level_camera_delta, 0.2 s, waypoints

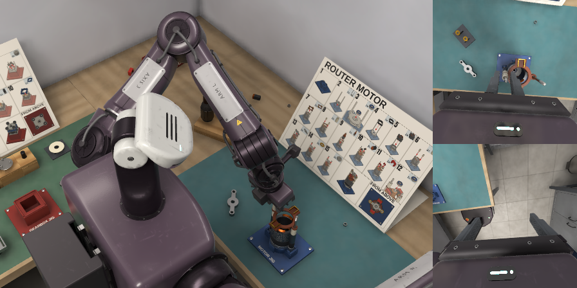R 408 930 352, 0 100 0, 59 0 -81, 110. L 144 1117 778, 20 97 16, 62 0 -78, 23. Base. Camera 1269, 0 75 66, 100 0 0

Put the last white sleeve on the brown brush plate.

R500500500500500500500 L501494500 B500500500
